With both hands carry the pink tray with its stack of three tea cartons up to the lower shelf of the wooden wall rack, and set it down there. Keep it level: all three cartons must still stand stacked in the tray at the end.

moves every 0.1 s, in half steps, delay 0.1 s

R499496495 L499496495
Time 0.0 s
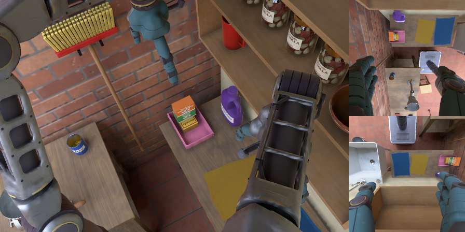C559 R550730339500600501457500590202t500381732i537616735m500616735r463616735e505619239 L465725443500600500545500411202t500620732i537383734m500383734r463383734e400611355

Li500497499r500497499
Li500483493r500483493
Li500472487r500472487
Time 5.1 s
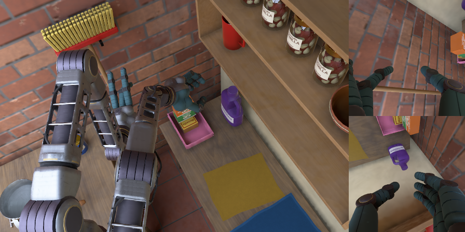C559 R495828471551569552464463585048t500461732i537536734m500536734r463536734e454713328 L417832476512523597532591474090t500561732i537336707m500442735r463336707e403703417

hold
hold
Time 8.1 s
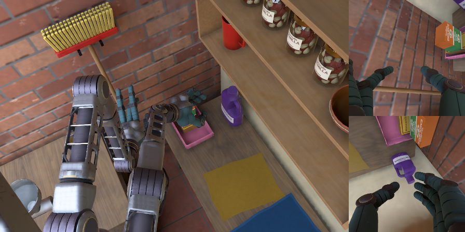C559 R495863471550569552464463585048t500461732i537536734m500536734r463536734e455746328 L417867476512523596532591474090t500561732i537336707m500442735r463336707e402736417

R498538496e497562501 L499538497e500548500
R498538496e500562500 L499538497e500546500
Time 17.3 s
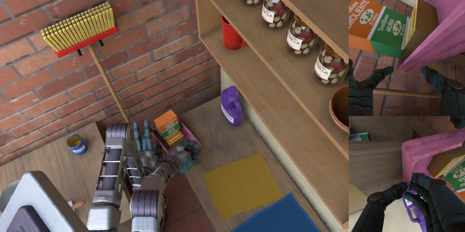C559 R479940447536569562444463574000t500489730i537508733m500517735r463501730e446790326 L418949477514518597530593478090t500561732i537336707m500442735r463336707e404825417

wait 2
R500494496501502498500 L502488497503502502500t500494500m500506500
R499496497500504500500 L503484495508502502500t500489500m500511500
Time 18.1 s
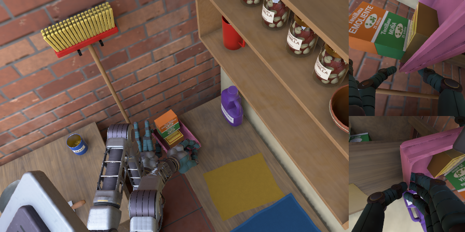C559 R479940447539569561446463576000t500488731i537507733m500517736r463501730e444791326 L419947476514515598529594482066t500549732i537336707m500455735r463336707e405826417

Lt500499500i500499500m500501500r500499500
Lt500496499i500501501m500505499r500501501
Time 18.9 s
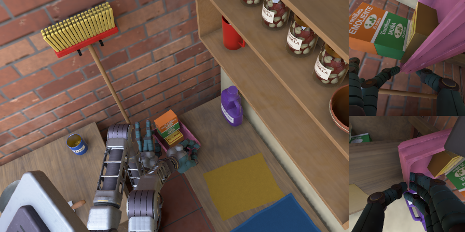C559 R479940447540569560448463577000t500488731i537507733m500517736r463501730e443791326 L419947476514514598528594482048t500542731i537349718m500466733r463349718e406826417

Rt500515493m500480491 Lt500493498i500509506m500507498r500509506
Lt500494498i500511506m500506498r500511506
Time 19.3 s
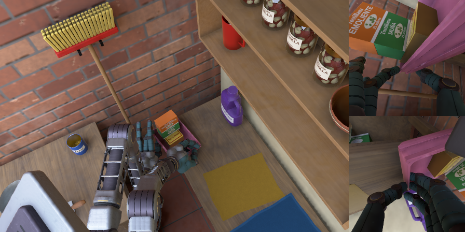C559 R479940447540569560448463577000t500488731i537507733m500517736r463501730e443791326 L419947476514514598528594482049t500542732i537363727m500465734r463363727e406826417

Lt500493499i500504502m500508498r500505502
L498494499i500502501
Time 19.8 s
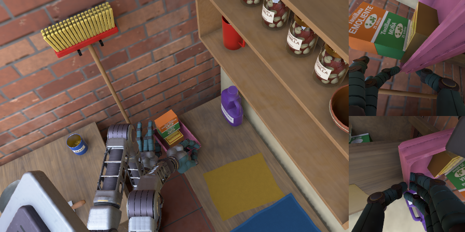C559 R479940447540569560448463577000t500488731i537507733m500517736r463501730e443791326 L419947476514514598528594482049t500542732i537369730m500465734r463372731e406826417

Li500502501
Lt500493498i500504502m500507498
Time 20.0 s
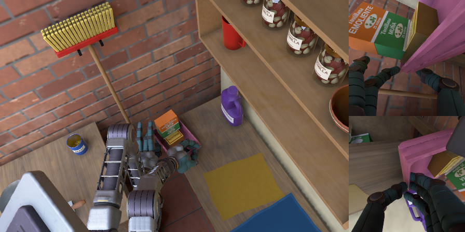C559 R479940447540569560448463577000t500488731i537507733m500517736r463501730e443791326 L419947476514514598528594482050t500543732i537371730m500465734r463376732e406826417

R499494497 L498494499t500487497i500500499m500516495r500495498
R499492497t500514494i500490495 L498490499501500498500t500479494i500498499m500528490r500494497
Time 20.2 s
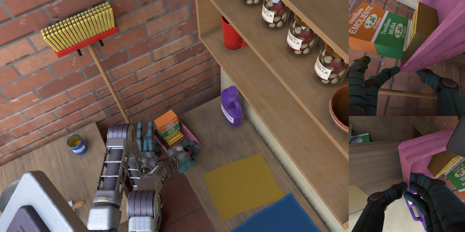C559 R479940447540569560448463577000t500488731i537507733m500517736r463501730e443791326 L419947476514514598528594482049t500543732i537373732m500465734r463376732e406826417

R499486497503500499500 L498484499t500477493i500499499m500530489r500498499
R500478496 L499476497504500498500t500476493i500502501m500531489r500502501
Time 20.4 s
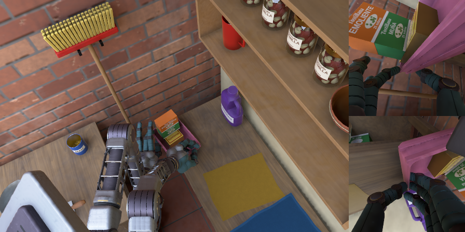C559 R479940447540569560448463577000t500488731i537507732m500517736r463501730e443791326 L419947476515514598528594482047t500542731i537371730m500466733r463372730e406826417

R500468496503500499500e490486497 L499466497i500504502
R501456498503500499500 L499456497r500503501
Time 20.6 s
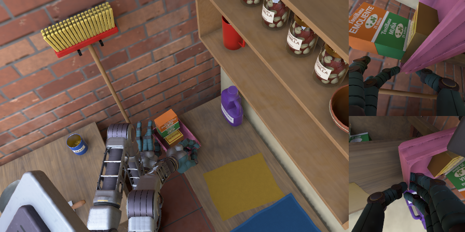C559 R479938447540568561448462577000t500488731i537507732m500517736r463501730e443790326 L419945476515513598528595483047t500542731i537373731m500466733r463373731e406825417

R499450497 L498446499
R500450496 L500444500
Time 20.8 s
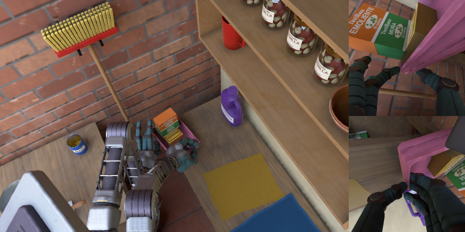C559 R479934447540567562448461576000t500488731i537506732m500517736r463501730e442787325 L419941476515513598528595484047t500541731i537375732m500466733r463375732e405822417

R502456497 L500452500
R501468498 L500464500
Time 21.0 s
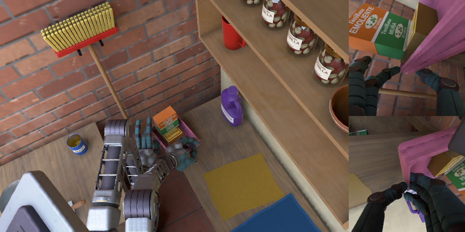C559 R479929447540567562448461576000t500488731i537506732m500517736r463501730e442783324 L419935476515513598528595483047t500541731i537375732m500466733r463376732e405817417

R499482497 L500476500
R499490497 L500486500
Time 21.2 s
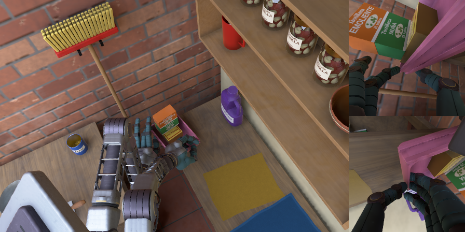C559 R479926447540568562448461576000t500488731i537506732m500517736r463501730e442780323 L419933476515513598528595483047t500541731i537375732m500466733r463376732e405813417

hold
R500496496501498498500
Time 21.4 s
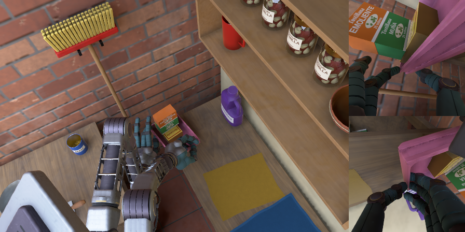C559 R479926447540568561448461576000t500488731i537506732m500517736r463501730e442780323 L419932476515513598527595484047t500541731i537375732m500466733r463376732e405812417

hold
hold
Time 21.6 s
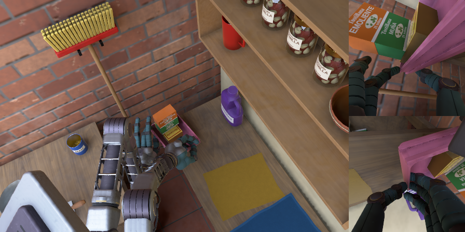C559 R479926447540568562448462576000t500488731i537507732m500516736r463501730e442780323 L419932476515512598527595484047t500541731i537375732m500466733r463376732e405813417

R499486497 L498484499
R499476497500500500500 L498474499
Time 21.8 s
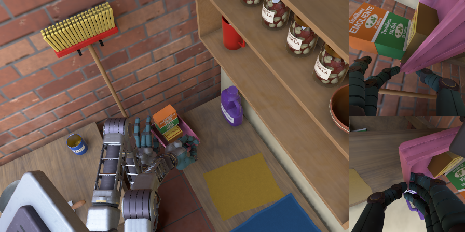C559 R479926447540567562448461576000t500488731i537507732m500517736r463501730e442780323 L419932476515512598527595484047t500541731i537375732m500466733r463376732e405813417

R498458496500502500500 L500458500500500496500
R499446495 L500446500500502496500
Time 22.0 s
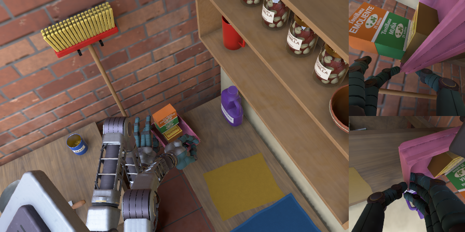C559 R479924447541567562448461576000t500488731i537507732m500517736r463501730e442778323 L419930476515512598527595484047t500541731i537375732m500466733r463376732e405811417

R497432494501502498500t500513494m500479490 L501430503
R498422492e485456482 L501418503499502497500
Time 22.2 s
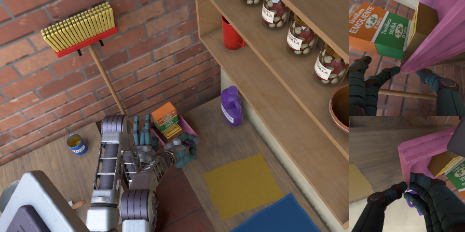C559 R479918447541567561449461577000t500488731i537507732m500517736r463501730e442775321 L419925476516512598528595484047t500541731i537375732m500466733r463376732e405807417

R501406494498504499500e488448477 L504402505499504497500
R504394493498506499500 L507390504502504497500
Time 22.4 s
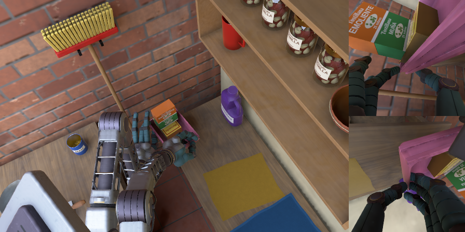C559 R478910446541567562449461577000t500488731i537507732m500516735r463501730e441769319 L419917477516513598527595483047t500541731i537375732m500466733r463376732e405799416

R508386491 L511384504502504497500
R511388490500506500500 L515386502502504497500
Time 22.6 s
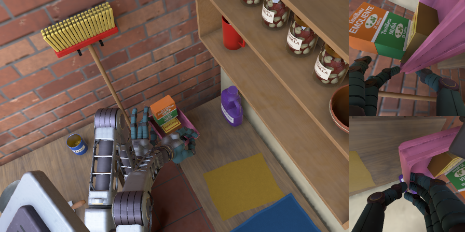C559 R479900446543567560451461578000t500488731i537507732m500516735r463501730e440762316 L420906477518513598527595483047t500541731i537375732m500466733r463376732e404788414

R517390491 L520386502502504497500
R521392492498506499500 L524386503502504497500
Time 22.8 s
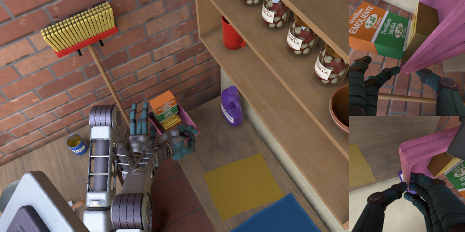C559 R480889445544567560453461579000t500488731i537507732m500516735r463501730e441755312 L422895477520513597527595482047t500541731i537375732m500466733r463376732e403776410

R524392491 L528386503502506497500
R527390490501504498500 L530388501
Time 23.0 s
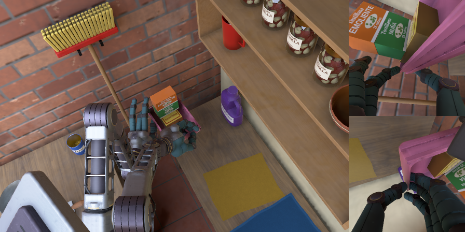C559 R482878445545568559454462580000t500488731i537507732m500516735r463501730e444749308 L425885478521513597526595482047t500541731i537375732m500466733r463376732e403765406

R529392490501504498500 L532390500502504497500
R531392491500506500500 L535390500500504496500
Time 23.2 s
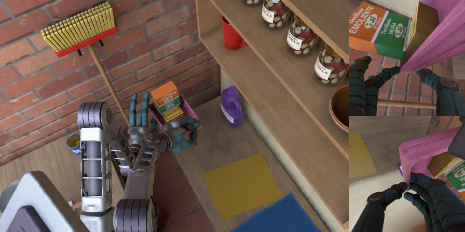C559 R485868444546567558455461580000t500488731i537507732m500516735r463501730e447744304 L428874478523513597526595481047t500541731i537375732m500466733r463376732e402754400

R531394491500506500500 L534388501500506496500
R531392491 L534388501
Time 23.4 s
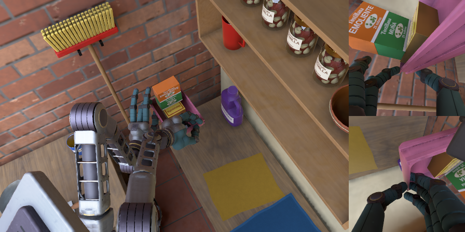C559 R488857443547568557457461581000t500488731i537507732m500516735r463501730e451739300 L432864478524513596526595480047t500541731i537375732m500466733r463376732e401744393

R529394490501504498500 L534388501502504497500
R532392489501506498500 L535390500502504497500
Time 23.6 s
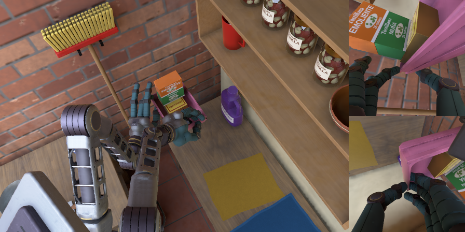C559 R491847442547568557457461582000t500488731i537507732m500516735r463501730e454735296 L435853478526513596526595480047t500541731i537375732m500466733r463376732e399734384

R530394488 L535390500502506497500
R531394486500504500500 L536390498
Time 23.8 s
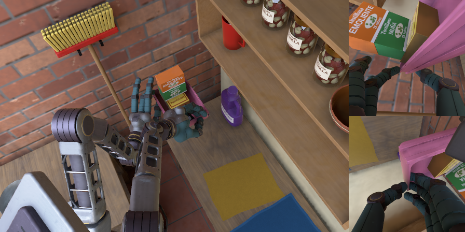C559 R494836441549567555459461583000t500488731i537507732m500516735r463501730e456732292 L439843478527513595525595480047t500541731i537375732m500466733r463376732e396726376

R534394485500504500500 L536390494499504497500
R536394482501504498500 L538390490499504497500
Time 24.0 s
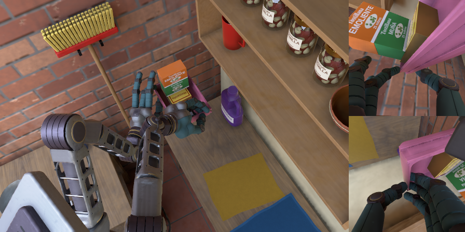C559 R497826440549568554461462583000t500488731i537507732m500516735r463501730e459729288 L443833478529513595525595480047t500541731i537375732m500466733r463376732e393719366

R538396478e529480471 L539392486
R541398473 L541394478
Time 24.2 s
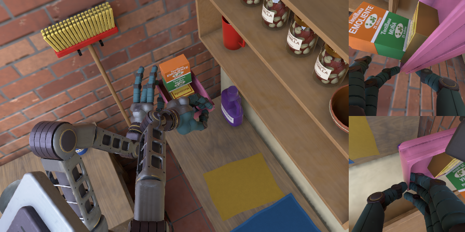C559 R501816439550568554462462584000t500488731i537507732m500516735r463501730e461726285 L447823477530513594524595479047t500541731i537375732m500466733r463376732e390713356

R545402466 L543396470
R547404460 L545400464502500497500
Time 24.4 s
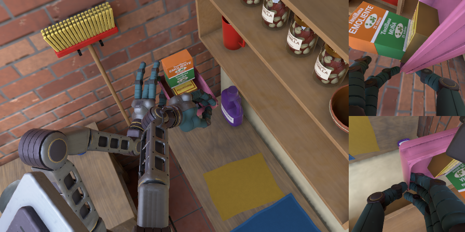C559 R505806436550567554462462584000t500488731i537507732m500516735r463501730e464723281 L451813475530513594524595479047t500541731i537375732m500466733r463376732e386708348

R548410454 L545406455
R550414446 L548412447
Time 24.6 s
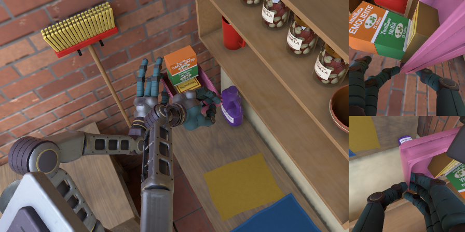C559 R509797432550567554462461584000t500488731i537507732m500516735r463501730e467720276 L456803471530513594524595479047t500541731i537375732m500466733r463376732e382705339

R554424437 L550420439
R553430429 L552428431
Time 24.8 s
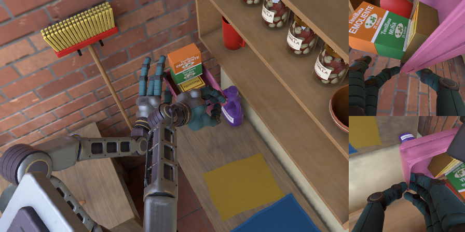C559 R514789427550567554461461584000t500488731i537507732m500516735r463501730e470717270 L461796465530513594525595479047t500541731i537375732m500466733r463376732e379703332

R556440421 L552438424
R557446420 L556444421e490494466
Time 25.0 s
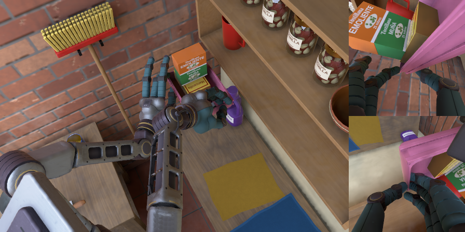C559 R520783420550567555461461584000t500488731i537507732m500516735r463501730e472714263 L466789458530513594525595479047t500541731i537375732m500466733r463376732e375702326

R564452424t500513495i500490495m500478490 L563448425
R575456433 L574454437
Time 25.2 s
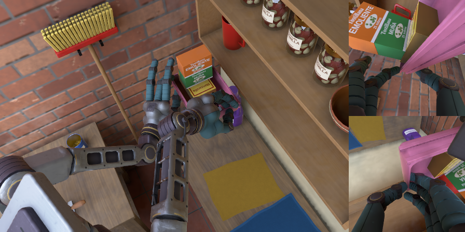C559 R525778412550567555461461583000t500488731i537507732m500516735r463501730e474711255 L472784450530513594525595479047t500541731i537375732m500466733r463376732e373702322

R590466453 L588462457
R600476476 L601472478
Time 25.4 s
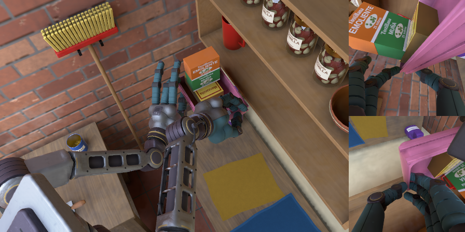C559 R533773406550567555461461583000t500488731i537507732m500516735r463501730e477709248 L479780444530513594525595479047t500541731i537375732m500466733r463376732e373702321

R606488502 L606486505
R606496521 L605494523
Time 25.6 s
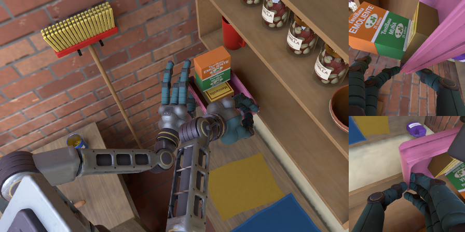C559 R543772404550567554461461584000t500488731i537507732m500516735r463501730e480709246 L490778442530513594525595479047t500541731i537375732m500466733r463376732e377702325

R599502533 L598500535
R591504535501500498500 L591500535
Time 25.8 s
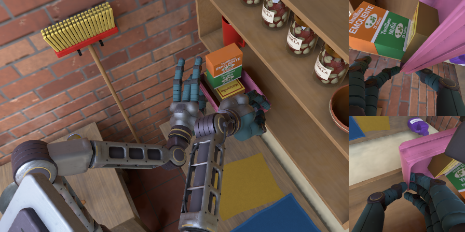C559 R554772407550568554462462584000t500488731i537507732m500516735r463501730e485712250 L500778445530513595524595479047t500541731i537375732m500466733r463376732e384703334

R579502531 L579500531
R569502525 L568498526
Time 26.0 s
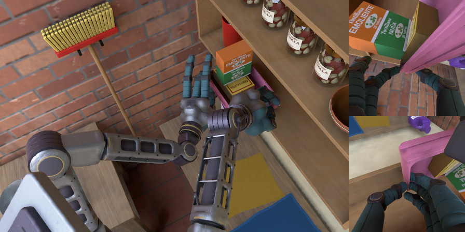C559 R563773411550568553462462584000t500488731i537507732m500516735r463501730e489717255 L509779449530513595524595479047t500541731i537375732m500466733r463376732e391705341

R554500518 L555498521
R542500515 L541498517
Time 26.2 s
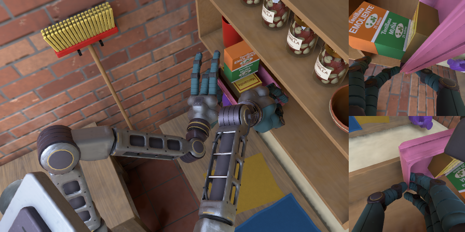C559 R570773413550568553462462584000t500488731i537507732m500516735r463501730e493720259 L516779451530513594524595479047t500541731i537375732m500466733r463376732e397707346

R526498511 L526498511
R515498506 L515496506
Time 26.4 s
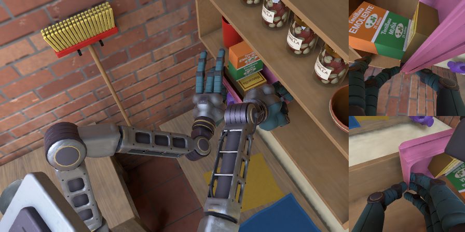C559 R574774415550568554462462584000t500488731i537507732m500516735r463501730e495723261 L520780453530513594524595479047t500541731i537375732m500466733r463376732e401708349

R504496500 L505496503
hold
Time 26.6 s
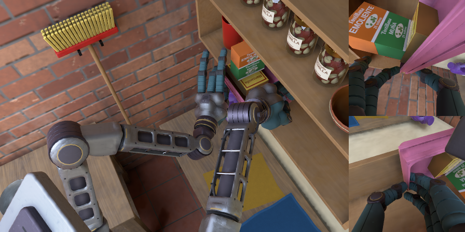C559 R575773416550568554462462584000t500488731i537507732m500516735r463501730e496724263 L522780454530513594524595480047t500541731i537375732m500466733r463376732e402709351

hold
L498496499
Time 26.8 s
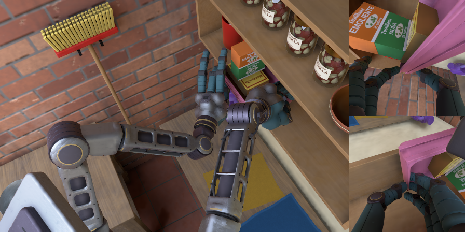C559 R575773415551567554462462584000t500488731i537507732m500516735r463501730e496724263 L522780454531512594524595480047t500541731i537375732m500466733r463376732e402709351

R498498499
R498500499 L500498500
R500504500 L500502500
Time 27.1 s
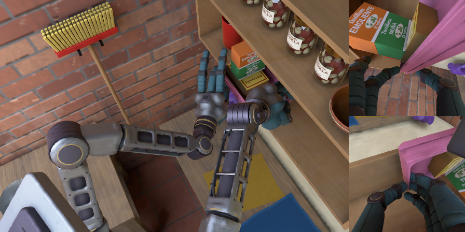C559 R576773416551567554462462584000t500488731i537507732m500516735r463501730e496724263 L522780454531512594524595480047t500541731i537375732m500466733r463376732e402709351

R501508498m500477489 L500506500
R501510498 L500508500
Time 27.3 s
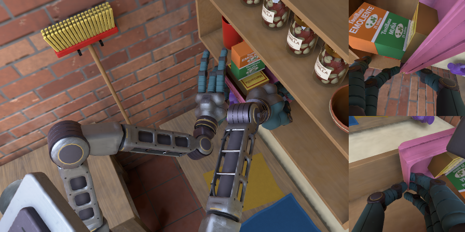C559 R576774416551567554462462584000t500488731i537507732m500516735r463501730e496724263 L522780454531512594524595480047t500541731i537375732m500466733r463376732e403709351

R501510498 L503508499
R501508498 L501506498
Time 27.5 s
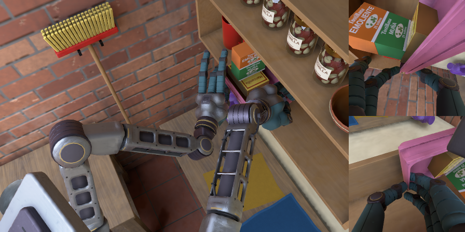C559 R576776416551567554462462584000t500488731i537507732m500516735r463501730e496724263 L522782454531512594525595480047t500541731i537375732m500466733r463376732e403710352

R502508497 L501506498
R499508497 L499506497
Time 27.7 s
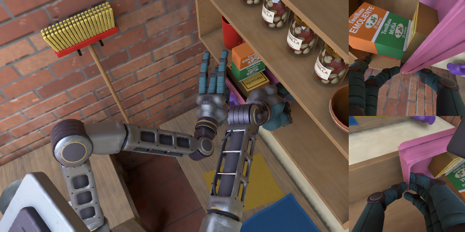C559 R576777416551567554462462584000t500488731i537507732m500516735r463501730e496725263 L523783454531512594525595480047t500541731i537375732m500466733r463376732e404710353

R498508496 L499506497
R498508496 L499506497
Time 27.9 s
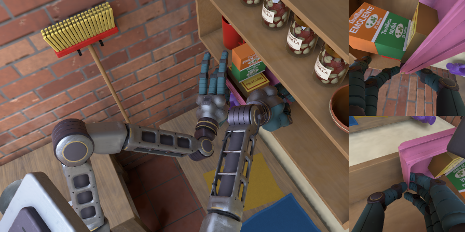C559 R576778416551567554462462584000t500488731i537507732m500516735r463501730e496725263 L523784454531512594524595480047t500541731i537375732m500466733r463376732e405711353

R499508495 L499506497
R499508495 L499506497
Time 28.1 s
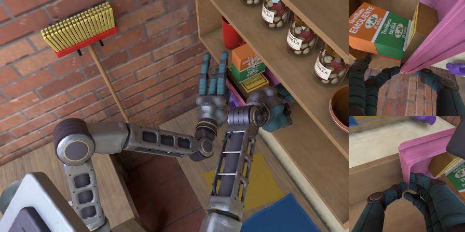C559 R576779416551567554462461584000t500488731i537507732m500516735r463501730e496725263 L523786455531512594524595480047t500541731i537375732m500466733r463376732e406711354

R498508496 L498506496
R498496496 L498494496500500500500
